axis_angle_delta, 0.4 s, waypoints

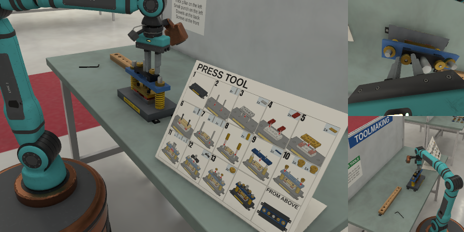R 284 -425 1028, 0 0 -100, -4 100 0, 27. Base. Camera -567 -1053 1418, 74 47 -48, 54 -84 3

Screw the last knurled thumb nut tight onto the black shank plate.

position: 0.0 0.0 0.0; rotation: 0.00 0.00 -1.00 59.3; gripper: 1.5
base: 0.0 0.0 0.0
